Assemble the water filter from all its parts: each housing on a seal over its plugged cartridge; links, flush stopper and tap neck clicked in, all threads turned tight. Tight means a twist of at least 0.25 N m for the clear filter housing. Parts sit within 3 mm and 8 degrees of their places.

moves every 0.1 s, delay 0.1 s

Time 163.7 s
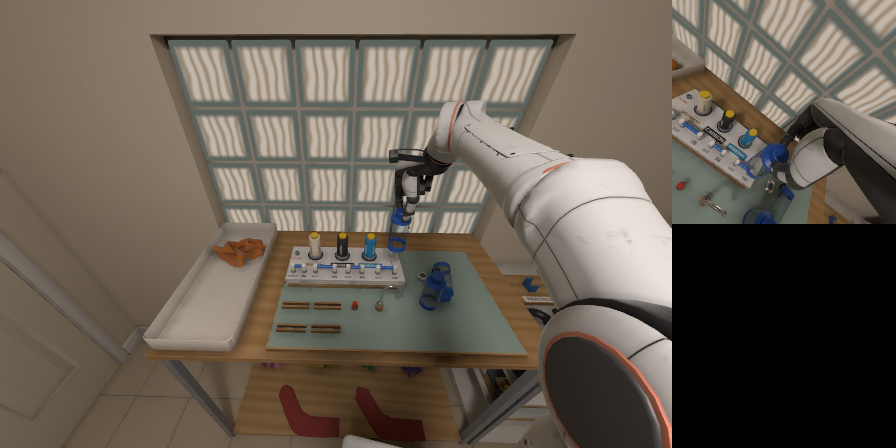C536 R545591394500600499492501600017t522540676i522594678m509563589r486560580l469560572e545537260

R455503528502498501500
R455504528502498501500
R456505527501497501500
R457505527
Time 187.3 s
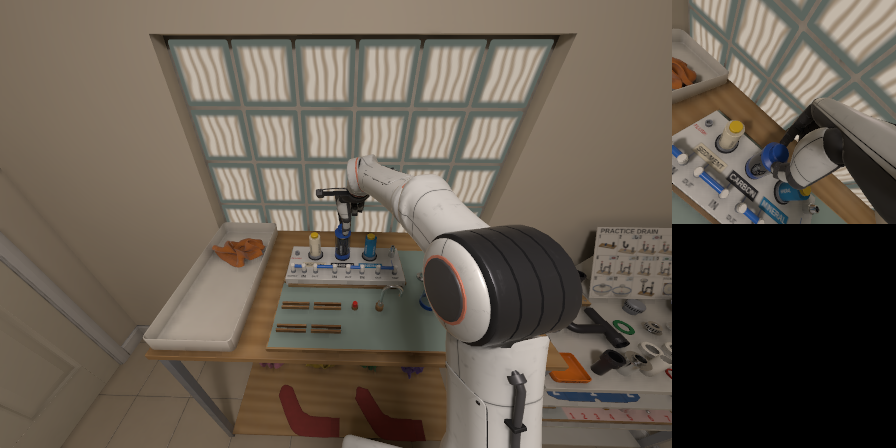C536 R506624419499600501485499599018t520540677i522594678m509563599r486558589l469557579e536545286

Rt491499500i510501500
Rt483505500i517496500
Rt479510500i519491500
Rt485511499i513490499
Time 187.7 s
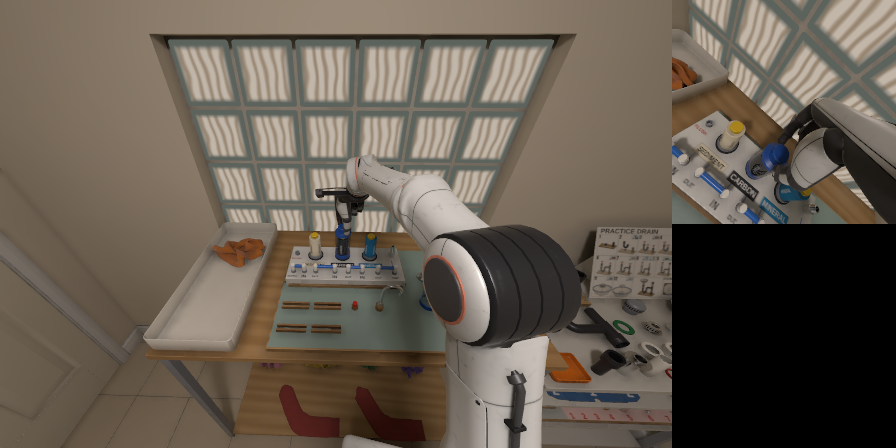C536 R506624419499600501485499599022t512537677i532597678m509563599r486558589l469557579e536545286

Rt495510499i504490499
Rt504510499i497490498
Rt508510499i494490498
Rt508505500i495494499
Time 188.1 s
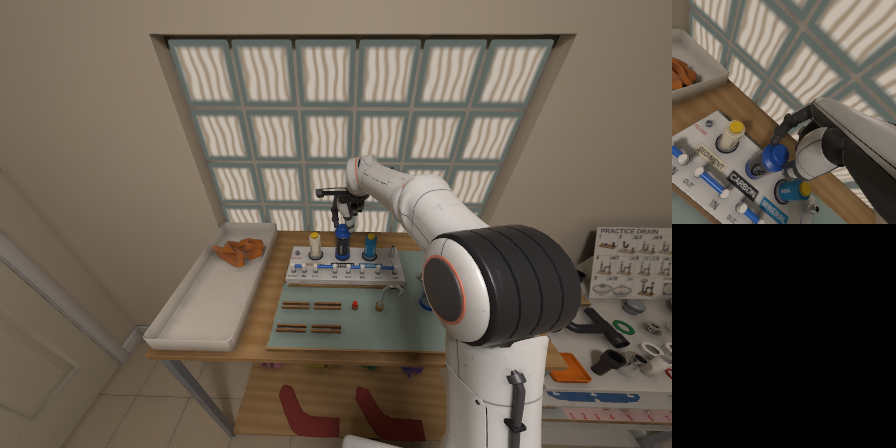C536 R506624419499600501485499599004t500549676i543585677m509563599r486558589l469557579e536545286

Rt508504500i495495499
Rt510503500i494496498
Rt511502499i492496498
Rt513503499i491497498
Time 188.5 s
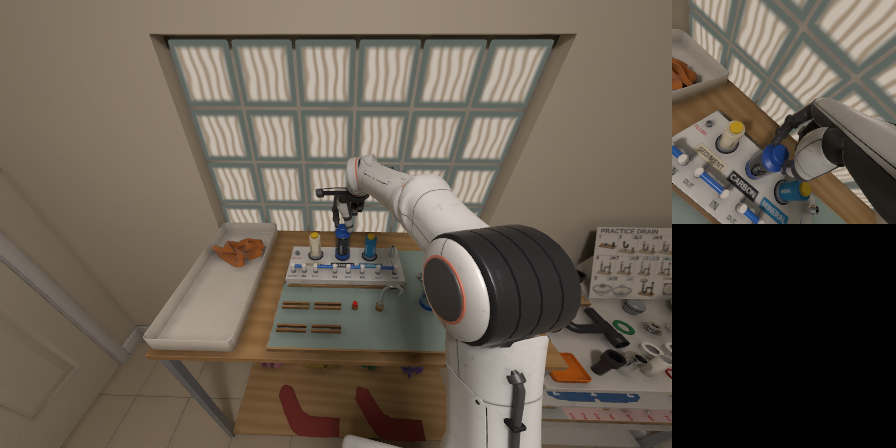C536 R506624419499600501485499599006t502548676i540586678m509563599r486558589l469557579e536545286

Rt515504498i490496497
R501499498t515505498i491495497
Rt514507498i492493498
Rt511508498i494492498
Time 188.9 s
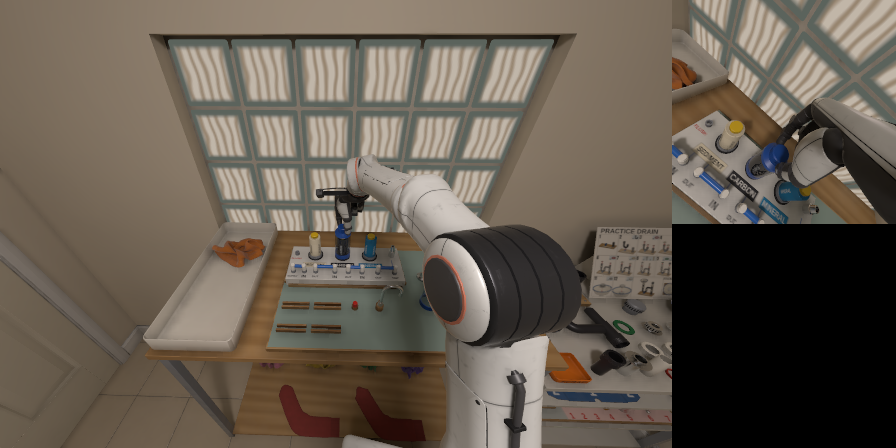C536 R506624419499600501485499599015t513541676i529593678m509563599r486558589l469557579e536545286

Rt505499500i495501500
Rt503496500i498504500
Rt501496500i500504500
Rt494497500i506502500
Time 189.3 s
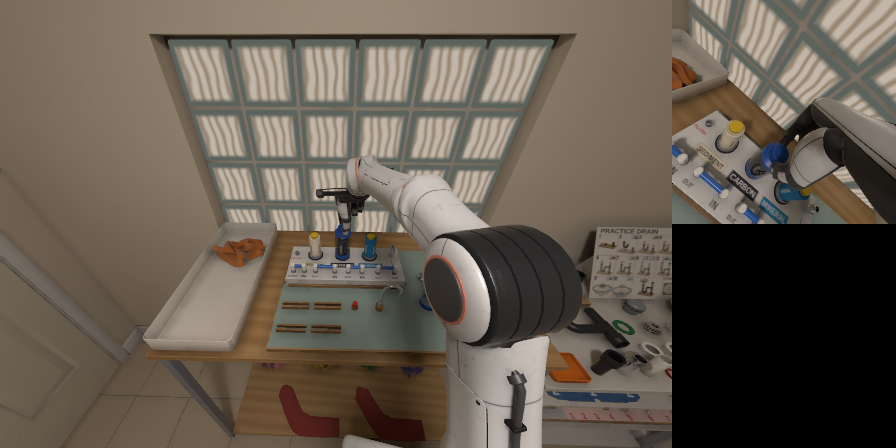C536 R506624419499600501485499599020t521539677i522596678m509563599r486558589l469557579e536545286

Rt485502500i514498500
R501500499t479508500i519493500
Rt482511500i517490500
Rt491511499i508490499
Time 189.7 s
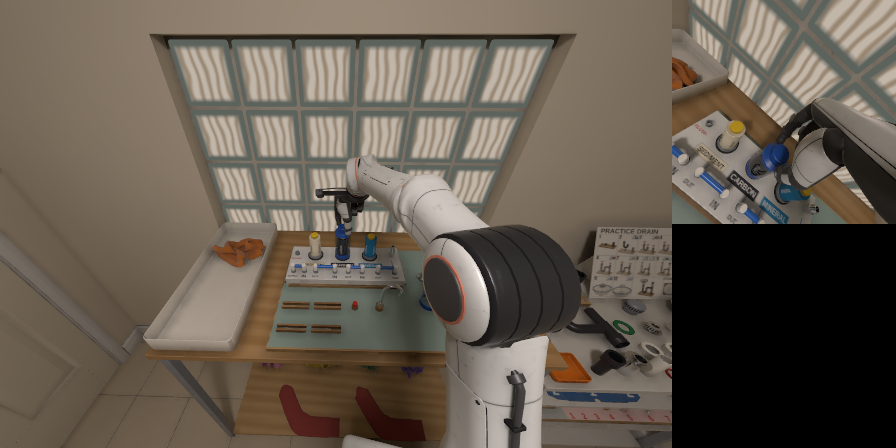C536 R506624419499600501485499599022t511537677i532597678m509563599r486558589l469557579e536545286

Rt502510499i500490499
Rt508510499i495490498
Rt509506500i495493499
Rt508504500i495495498
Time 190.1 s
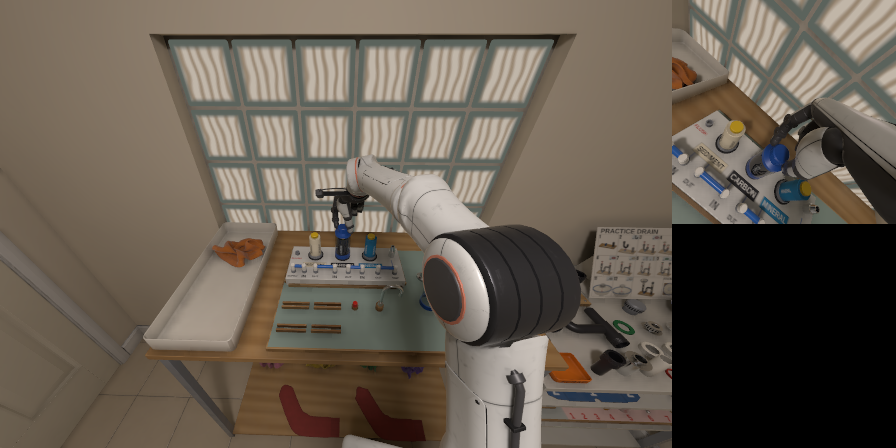C536 R506624419499600501485499599003t500550676i543585678m509563599r486558589l469557579e536545286

Rt509503500i494496498
Rt511502499i493496498
Rt512502499i491497498
Rt513503499i490496498
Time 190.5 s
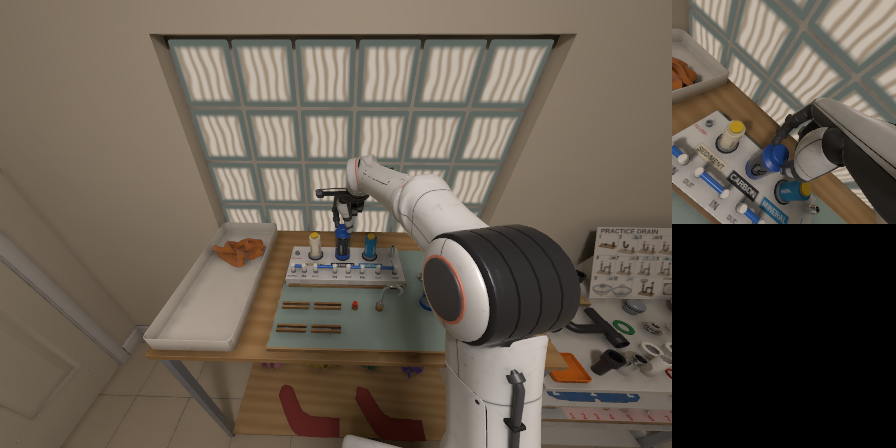C536 R506624419499600501485499599007t504547676i539587678m509563599r486558589l469557579e536545286

Rt514505498i490495497
Rt514506498i491494498
Rt513508498i493493498
Rt507500500i495500500
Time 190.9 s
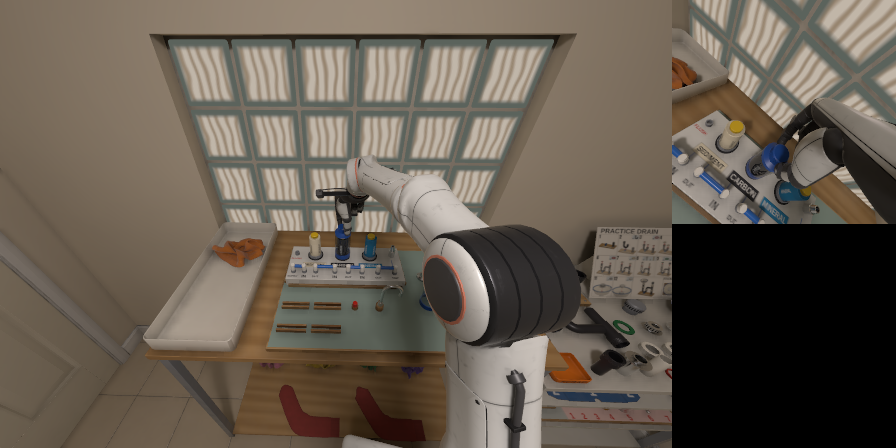C536 R506625419499600501485499599016t514541676i527593678m509563599r486558589l469557579e536545286

Rt504497500i498503500
Rt502496500i499504500
Rt498497499i503503499
Rt489500500i511500500
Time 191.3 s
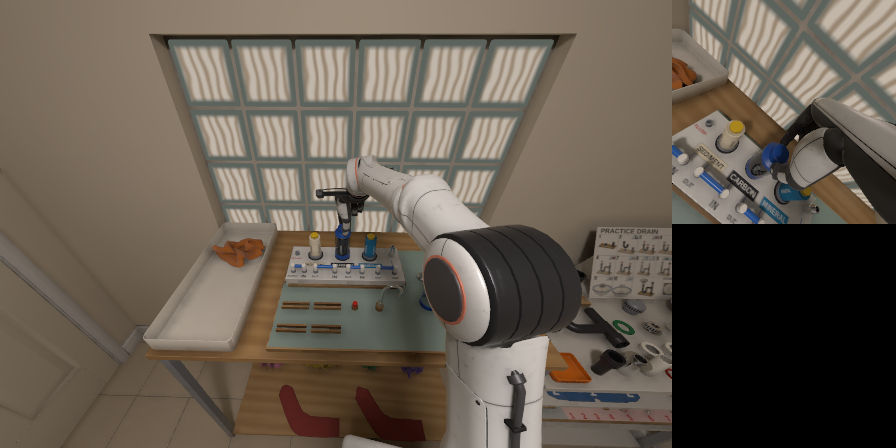C536 R506624419499600501485499599021t521537677i522596678m509563599r486558589l469557579e536545286

Rt481506500i518495500
Rt480510500i519490500
Rt488511499i512490499
Rt498510499i503490499
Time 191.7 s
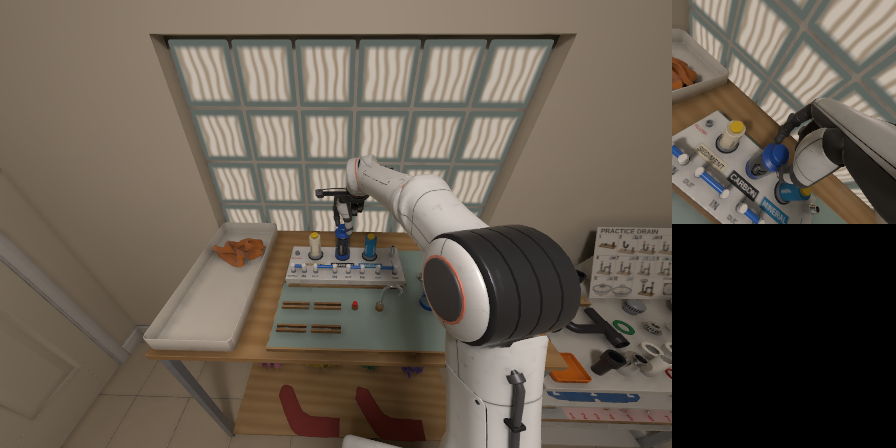C536 R506624419500600501485499599016t503541677i540593678m509563599r486558589l469557579e536545286

Rt505510500i496491499
Rt507509500i494491499
Rt508505500i495494499
Rt509504499i495495498
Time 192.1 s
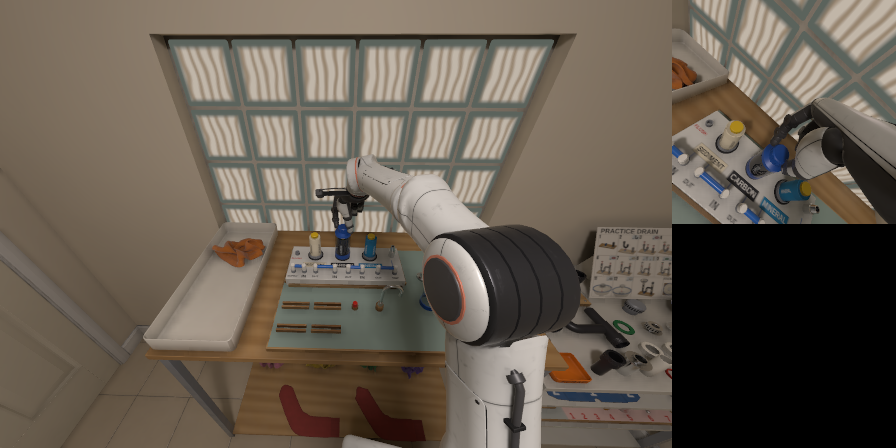C536 R506624419499600501485499599003t500549676i542584678m509563599r486558589l469557579e536545286

Rt510503499i493496498
Rt512503499i492497498
Rt513503499i491497498
Rt514504498i490496497
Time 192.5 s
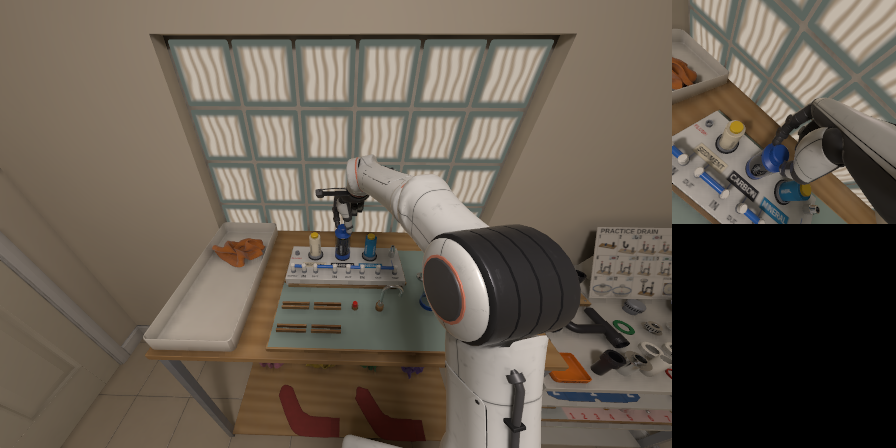C536 R506624419499600501485499599009t505545676i537588678m509563599r486558589l469557579e536545286

Rt514506498i490495497
Rt513507498i492493498
Ri494492498
Rt505499500i497502500
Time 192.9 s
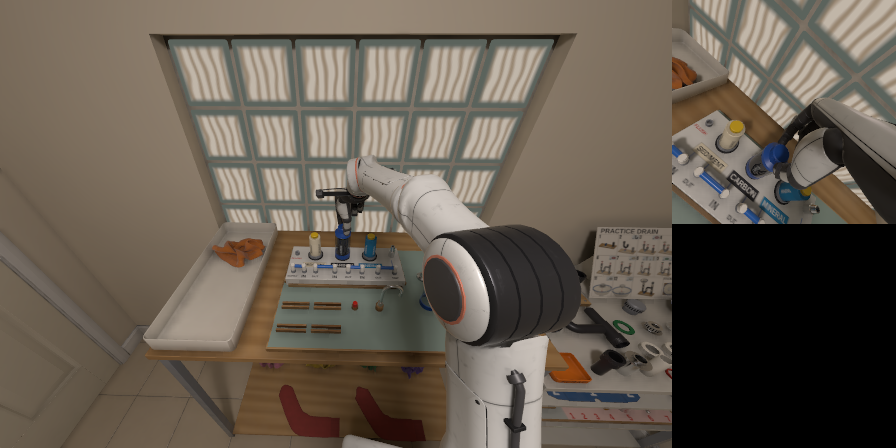C536 R506625419499600501485499599017t517540677i525593678m509563599r486558589l469557579e536545286

Rt502496500i498504500
Rt500496500i501504500
Rt493498500i508502500
Rt484503500i516497500
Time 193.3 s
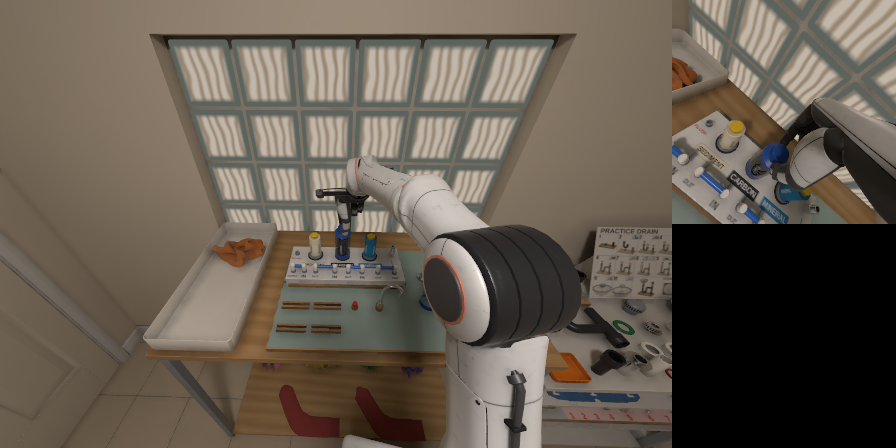C536 R506624419499600501485499599021t521537677i522596678m509563599r486558589l469557579e536545286

Rt479509500i519492500
Rt484511499i515489499
Rt493511499i506490499
Rt503510499i499491499
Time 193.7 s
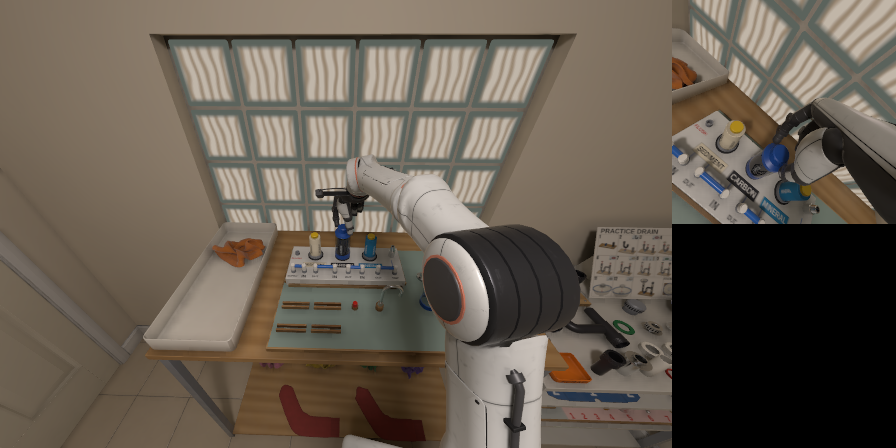C536 R506624419500600501485499599013t500543677i542590678m509563599r486558589l469557579e536545286

Rt507510500i494491499
Rt508506500
Rt508504500i495494498
Rt509503500i494495498
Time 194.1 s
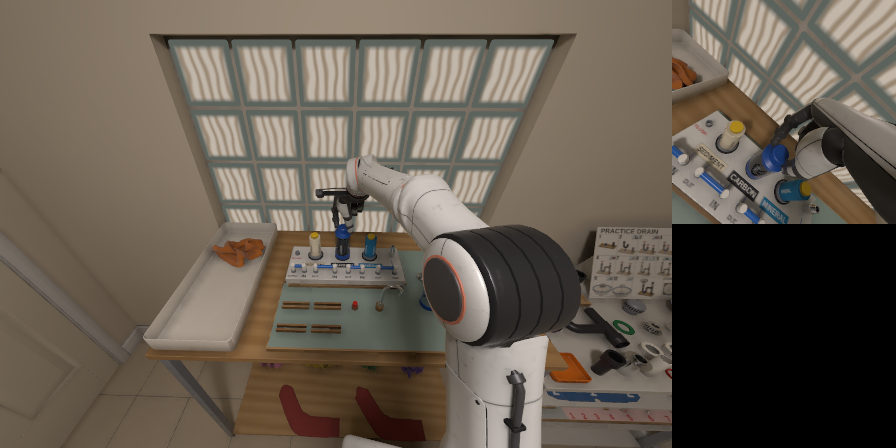C536 R506624419499600501485499599003t500549676i542585678m509563599r486558589l469557579e536545286

Rt511503499i492497497
Rt513503499i491497498
Rt515503498i491496497
Rt515505498i491495498
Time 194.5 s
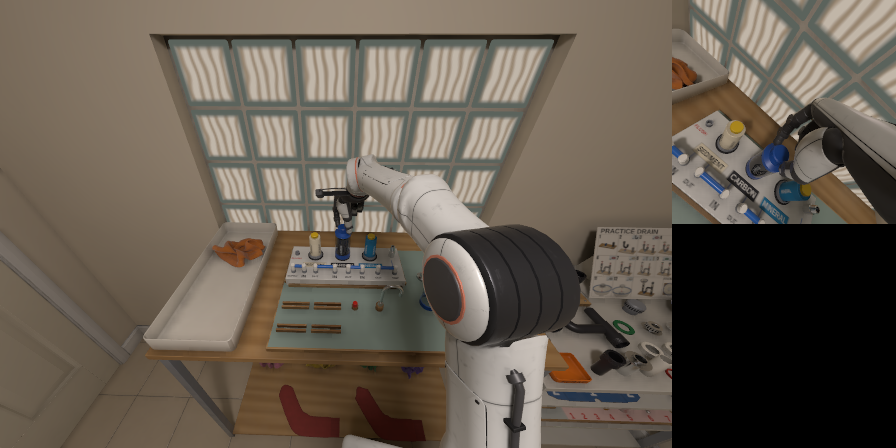C536 R506624419499600501485499599009t504546676i537589678m509563599r486558589l469557579e536545286

R501499498t514506498i491494498
Rt511508498i492492498
Rt506499500i495501500
Rt503497500i498503500
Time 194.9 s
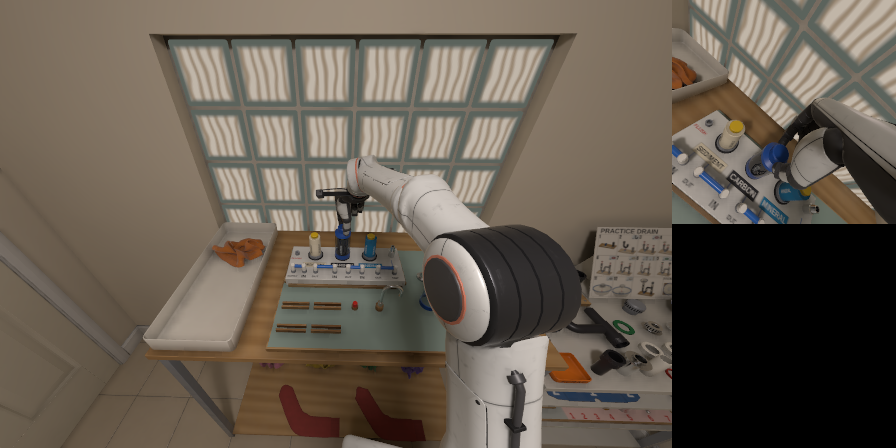C536 R506625419499600501485499599017t519540677i524594678m509563599r486558589l469557579e536545286

Rt501496500i500504500
Rt496497500i505503500
Rt487501500i513499500
Rt481507500i519494500
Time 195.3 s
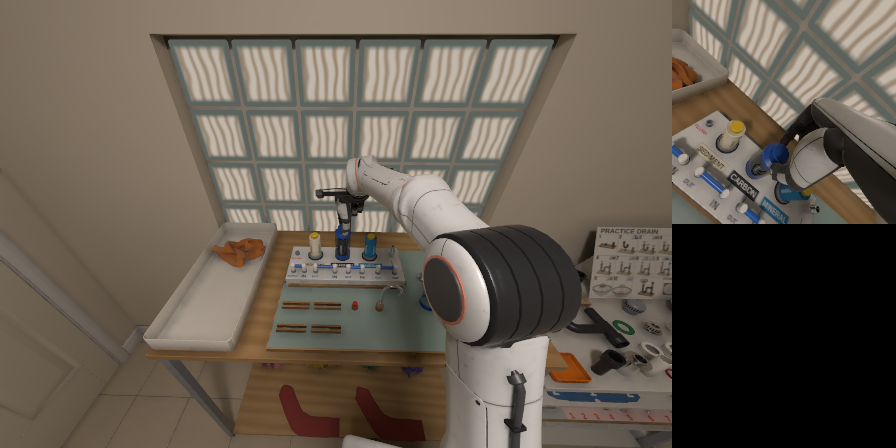C536 R506624419499600501485499599023t520536677i523597678m509563599r486558589l469557579e536545286

Rt481511500i518490500
Rt489510499i509490499
Rt499510499i501490499
Rt506510499i495490498
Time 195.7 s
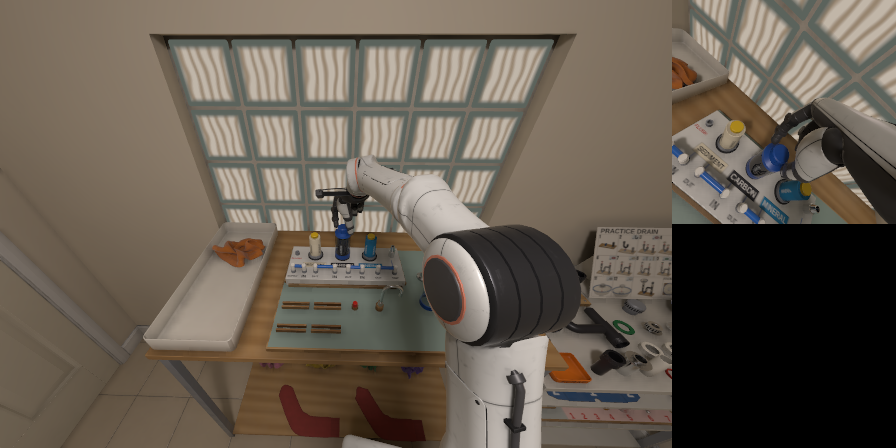C536 R506624419499600501485499599009t499545677i544589678m509563599r486558589l469557579e536545286

Rt508509499i495491498
Rt508505500i495494498
Rt508503500i494495498
R501499499t510502500i493496498
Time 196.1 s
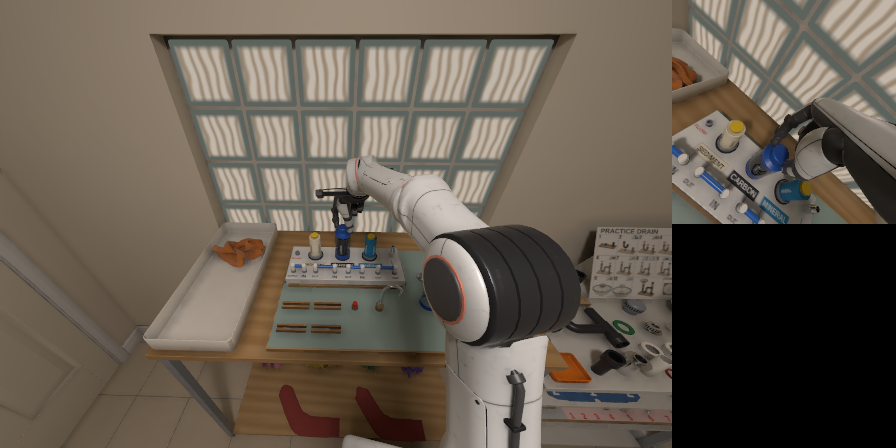C536 R506625419499600501485499599003t501550676i542585678m509563599r486558589l469557579e536545286

Rt512502499i491497498
Rt514503499i490496498
Rt515504498i490496497
Rt515506498i491494498
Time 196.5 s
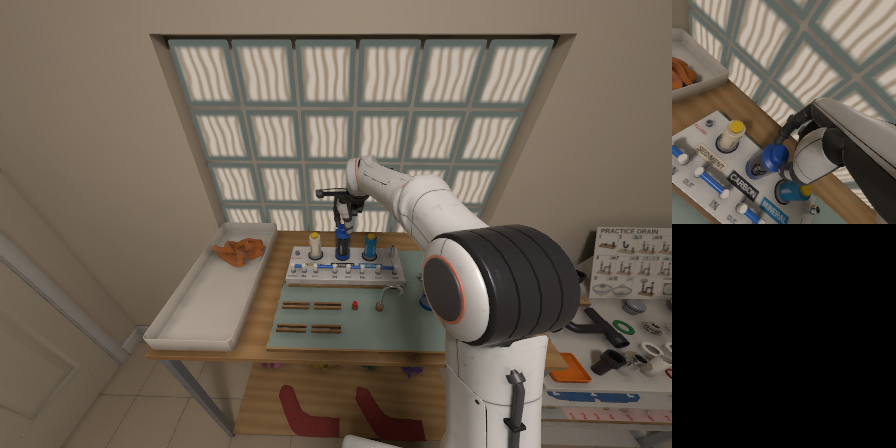C536 R506625419499600501485499599012t507544676i534591678m509563599r486558589l469557579e536545286

Rt513508498i493493498
Ri495492498
Rt504498500i497502500
Rt502495500i499504500
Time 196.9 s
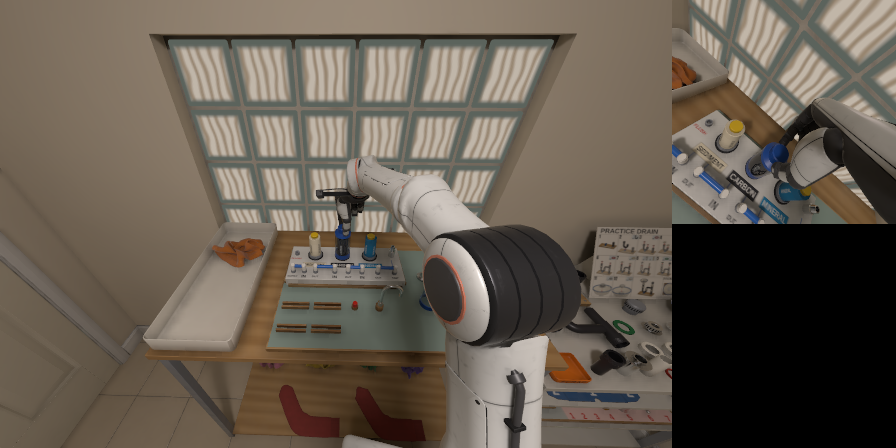C536 R506625419499600501485499599017t520540677i523594678m509563599r486558589l469557579e536545286

Rt499496499i502504500
Rt491499500i509501500
Rt482505500i516496500
Rt479510500i519491500
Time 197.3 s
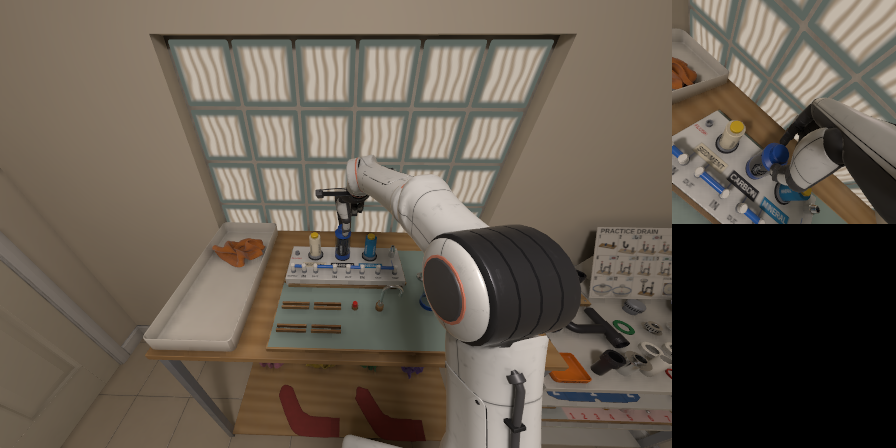C536 R506625419499600501485499599023t519536676i525598678m509563599r486558589l469557579e536545286

Rt486511499i514490499
Rt496510499i505490499
R501499498t504510500i497490499
Rt507509500i494490499
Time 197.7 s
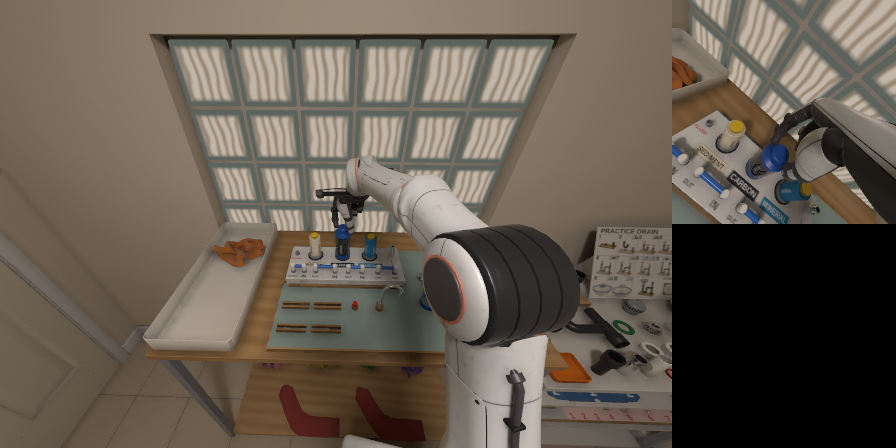C536 R506625419500600501485499599007t499547676i544587677m509563599r486558589l469557579e536545286

Rt508505500i495494498
Rt508504500i495495498
Rt510503500i494496498
Rt511502499i492497498
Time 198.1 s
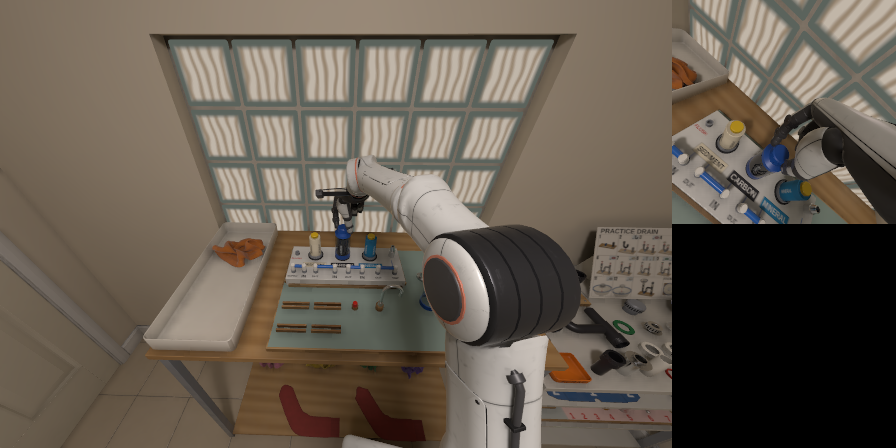C536 R506625419499600501485499599003t501550676i541585678m509563599r486558589l469557579e536545286

Rt513502499i491497498
Rt514503498i490496497
Rt514505498i490495498
Rt513507498i491493498
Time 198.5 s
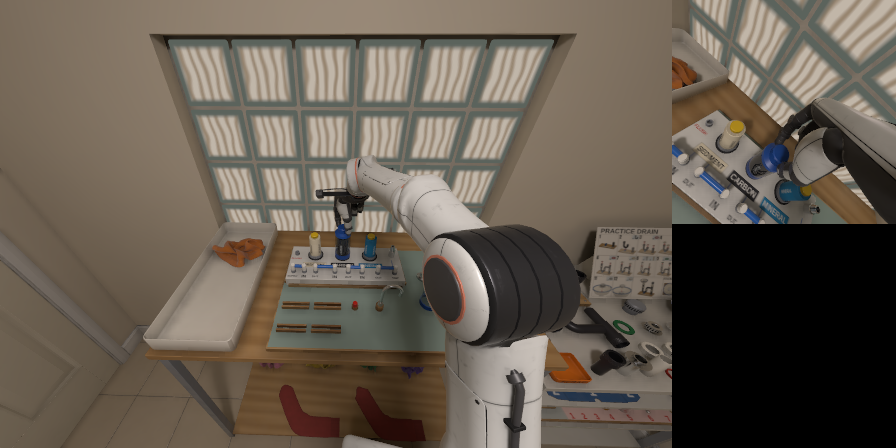C536 R506625419499600501485499599013t509543677i532591678m509563599r486558589l469557579e536545286

Rt512508498i494492498
Rt506499500i496501500
Rt503496500i499504500
Rt501496500i500504500
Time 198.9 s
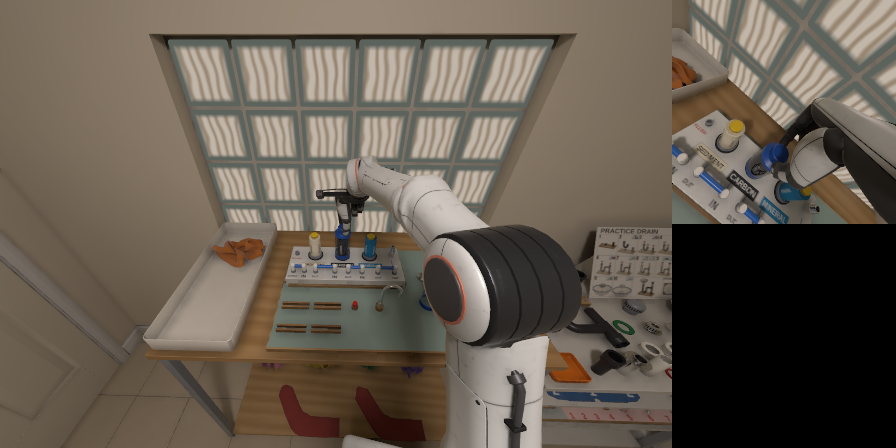C536 R506625419499600501485499599018t520540677i522594678m509563599r486558589l469557579e536545286

Rt494498500i506502500
Rt485502500i514498500
Rt479508500i519492500
Rt482510499i517490499
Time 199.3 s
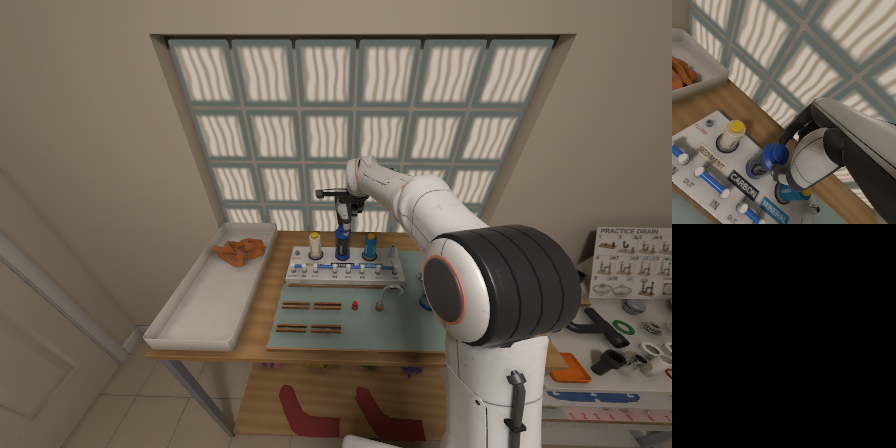C536 R506625419499600501485499599023t515537677i528597678m509563599r486558589l469557579e536545286

Rt492511499i508490499
Rt502510499i500491498
Rt507510500i494490499
R501499499t508506500
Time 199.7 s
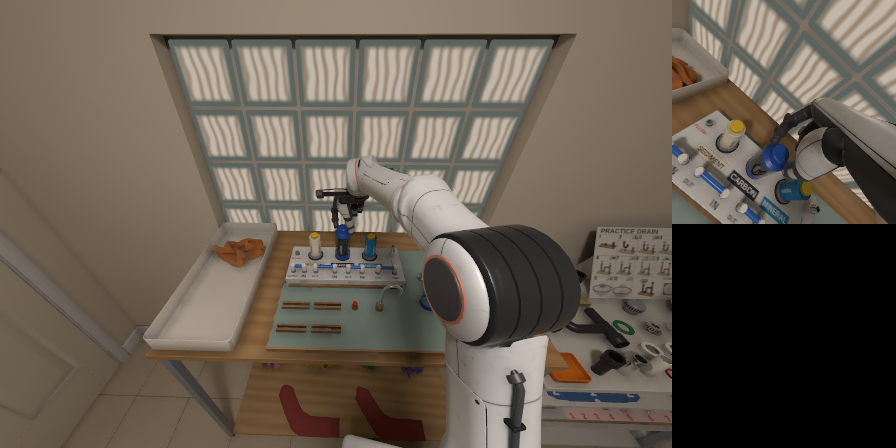C536 R506625419499600501485499599005t499549676i544586677m509563599r486558589l469557579e536545286

Rt508504500i495494499
Rt509504500i494495498
Rt511503499i493497497
Rt512503499i491497498
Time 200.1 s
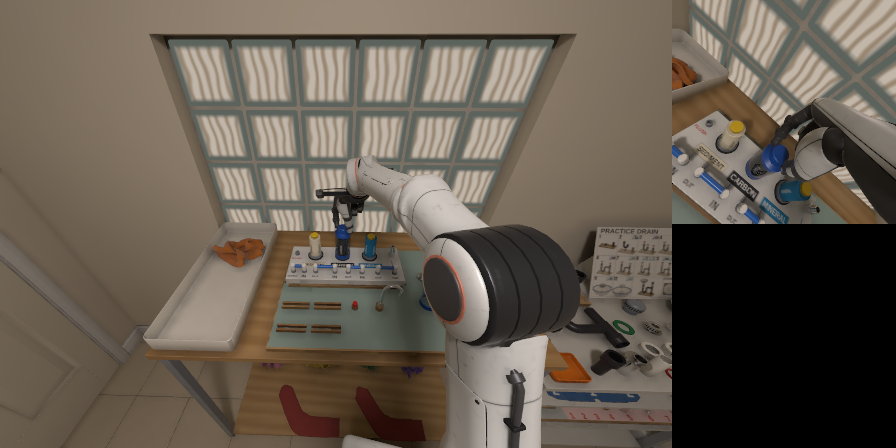C536 R506625419499600501485499599006t502548676i540586678m509563599r486558589l469557579e536545286

Rt514503498i491496497
Rt514505498i490495498
Rt514506498i491494498
Rt512508498i493493498
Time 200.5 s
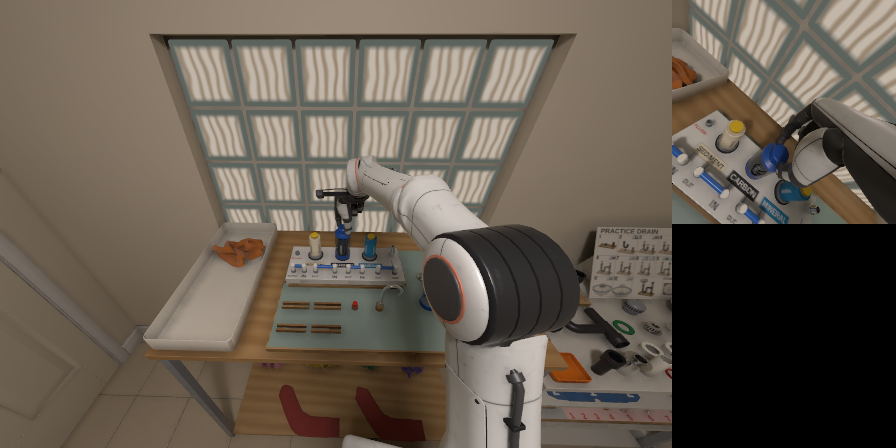C536 R506625419499600501485499599015t512542676i530592678m509563599r486558589l469557579e536545286

Rt506500500i495501500
Rt503498500i497503500
Rt502496500i499505500
Rt498497499i503503499
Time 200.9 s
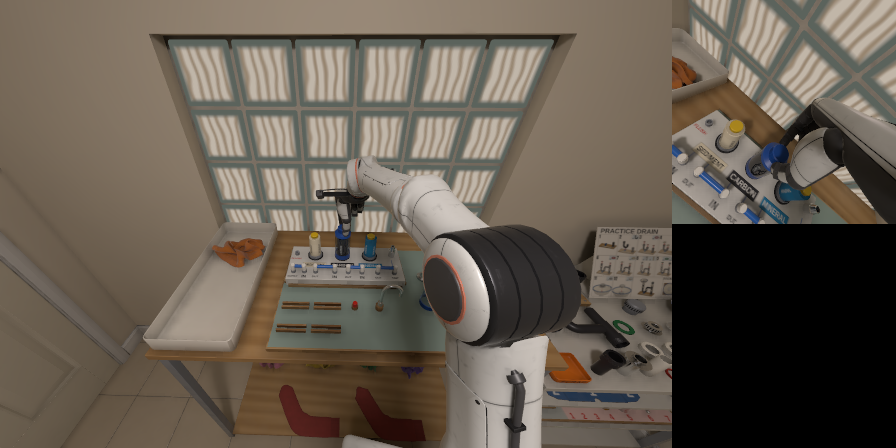C536 R506625419499600501485499599019t520539677i522595678m509563599r486558589l469557579e536545286

Rt489500500i511500500
Rt481506500i518494500
Rt480510500i519490500
Rt488511499i512490499
